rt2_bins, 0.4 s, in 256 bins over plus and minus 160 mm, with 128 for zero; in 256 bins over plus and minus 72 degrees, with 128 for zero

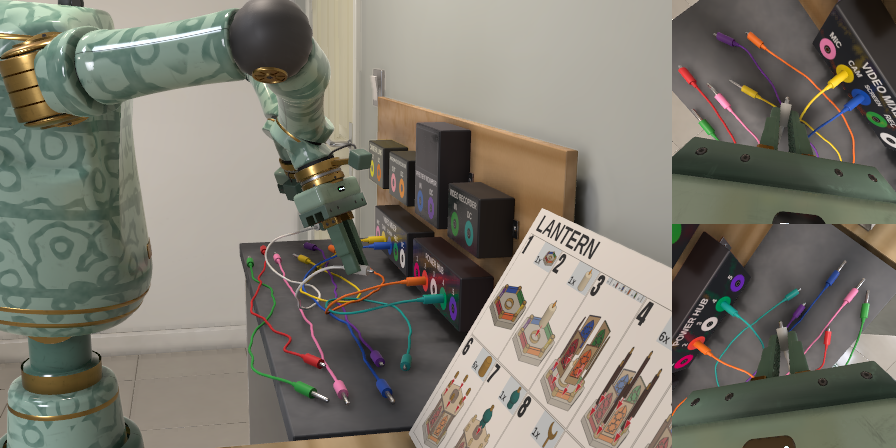R 450 -209 129, 32 -27 -91, -64 -77 0, 13. L 461 210 100, 31 28 -91, 65 -76 -1, 13. Base. Camera 230 -1344 442, 16 96 -21, 99 -17 0

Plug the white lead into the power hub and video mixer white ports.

0 151 162 113 128 128 165 255 146 56 127 128 128 91 254 128 128 128
